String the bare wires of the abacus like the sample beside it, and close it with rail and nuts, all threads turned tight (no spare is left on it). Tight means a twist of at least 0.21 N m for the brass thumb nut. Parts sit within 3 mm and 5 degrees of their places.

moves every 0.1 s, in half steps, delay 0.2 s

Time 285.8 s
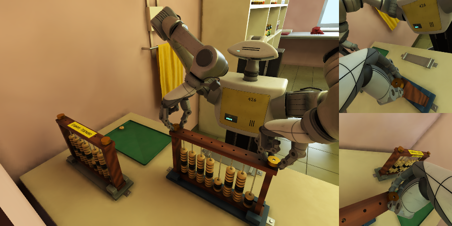C530 R500588376500600500400500493018t516532634i528566635m506567634r489546561e495514459 L561588331500600500540500408020t516467634i526431635m506431635r489454560e648550333

R500496502500476498500t500501500i500501500m500502500 L500496504500476500500t500499500m500499500
R500498504500460500500t500499499i500503500m500504500 L500496504498460500500t500501500i500497500m500497500e531486513
R500498504498438500500t500498499i500504500m500505500e451522547 L500496504498438500500t500503499i500496500m500496500
R499498506498422500500m500503500 L499496506500422500500i500496500m500497500
R501498506498420500500i500502500m500499500 L501496506500422502500t500503500i500499500m500499500r500500502
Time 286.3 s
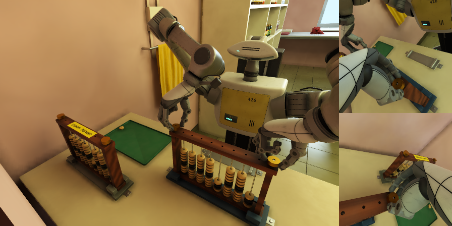C530 R500588375500600501403500476024t515529634i528568635m506570634r489545561e491515463 L561588331500600500555500416025t515470634i525429635m507429635r489455561e652549334

R500500504500428500500t500499500m500499500r500499501 L500498502500428502500t500501501r500501506
R500500502500434498500t500500501i499502501r500498505e451538543 L500498502500434502500r500501508e543480529
R500500502500440498500m501502501r500499506 L500498502500440502500
R500498504498462498500r500499506 L502498504498462502500r500500504
R500498504498484500500i499501500r500500506 Lr500500503
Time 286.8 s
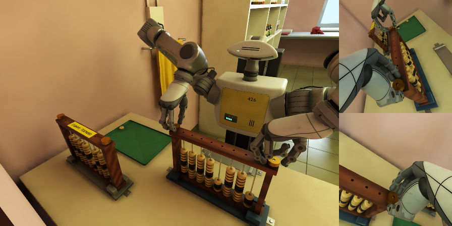C530 R500588376500600501437500422029t515527633i527572635m506572634r489544562e476524476 L560588332500600501594500466031t515473634i525426635m507426635r489456566e667544341

R500498500 L502500502500498500500
Rr500500503
L500498502
hold
hold
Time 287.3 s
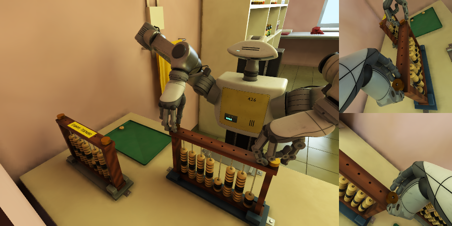C530 R500588376500600500451500413031t515527634i526574636m507574635r489544571e473527479 L561588332500600500598500482031t515473634i525426635m507426635r489456571e670543344

L500498502
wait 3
R502500502t500503500i500496500m500496500 Lt500497500i500503500m500504500
R502502502500502500500t501504500i500494500m500495500 L500500502t501495500i500504500m500505500
Rt501504500m500495500 Li500504500m500505500
R500500502500502500500t500501500i500494500m500495500 L500500502500502500500t500501500i500504500m500505500
Rt500499500i500494500m500499500 Li500504500m500505500
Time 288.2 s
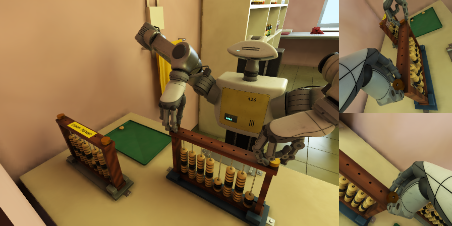C530 R500588376500600500451500413024t515529634i526570636m507570635r489543571e473527479 L560588332500600500598500482026t515471634i525429635m507430635r489456571e670543344

R500500504500502500500t501513497i498493498m500494497r500500499 L500500504500502500500i500504500m500501500
R502500504500504500500t503529490i497488495m499487494r500500497 L502500504500504500500i500505500
R502500504500506500500t505539483i496482492m499482491 L502500502500508500500t501491498i500502499m500505498
R500498502500518500500t504534486i497483493m499484493r500500497 L502498502500518500500t502476493i499509496m500512495r500500497
R500498502500532500500t502527490i498486494m500487494r500500497 L502498502500532500500t503471490i498513495m499515493
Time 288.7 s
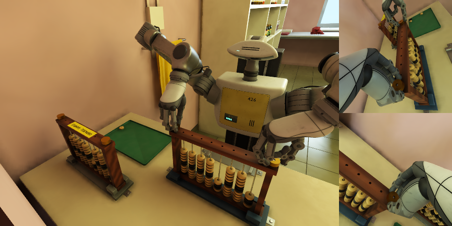C530 R500588376500600500448500414019t516532633i526567635m506568635r489543569e473527479 L560588332500600500598500478023t515472634i525433636m507432636r489456571e669543343

R500498502500546500500t503530488i497484494m500486494r500500497e534472467 L502498502500546500500t503472491r500500497
R500498502500552500500t503534485i497483493m500485493r500500497 L500496502500550500500t503471490i498514495m499515493r500500497
R500496502500536500500t504536484i496482493m499484492r500501497 L500496504500534500500t503468488i497517494m500516493r500500497e469504487
R498498504500516502500t504536484r500501497 L501496506500514500500t503466486i497520492m500517492r500500497
Rt504536484i496485494r500501497 Lt503465485i497522492r500499497
